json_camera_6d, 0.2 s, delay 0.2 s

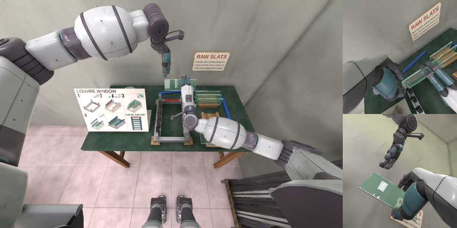R 82 -179 724, 0 -59 81, 0 -81 -59, 69, tips 22 13 153, 33 103 154, 9 103 154. L -33 -239 649, -1 76 65, -6 64 -76, 24, tips 22 -35 153, 34 -79 154, 9 -80 154. Base. Head 0 54. Camera 728, 0 -58 -81
{"right": {"position": [0.082, -0.179, 0.724], "rotation": [-1.000, 0.000, 0.002, -0.001, -0.809, -0.588], "gripper": 0.069, "thumb": [0.022, 0.013, 0.153], "index": [0.033, 0.103, 0.154], "middle": [0.009, 0.103, 0.154]}, "left": {"position": [-0.033, -0.239, 0.649], "rotation": [0.998, 0.050, -0.040, -0.063, 0.645, -0.762], "gripper": 0.024, "thumb": [0.022, -0.035, 0.153], "index": [0.034, -0.079, 0.154], "middle": [0.009, -0.080, 0.154]}, "base": [0.000, 0.000, 0.000], "head": [0.002, 0.951]}

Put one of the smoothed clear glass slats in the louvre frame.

{"right": {"position": [0.060, -0.199, 0.719], "rotation": [-1.000, -0.012, 0.004, 0.006, -0.740, -0.673], "gripper": 0.055, "thumb": [0.024, 0.036, 0.151], "index": [0.033, 0.092, 0.154], "middle": [0.009, 0.093, 0.152]}, "left": {"position": [0.018, -0.258, 0.676], "rotation": [1.000, 0.000, 0.000, -0.001, 0.675, -0.738], "gripper": 0.026, "thumb": [0.022, -0.034, 0.153], "index": [0.034, -0.081, 0.154], "middle": [0.009, -0.081, 0.154]}, "base": [0.000, 0.000, 0.000], "head": [0.002, 0.951]}
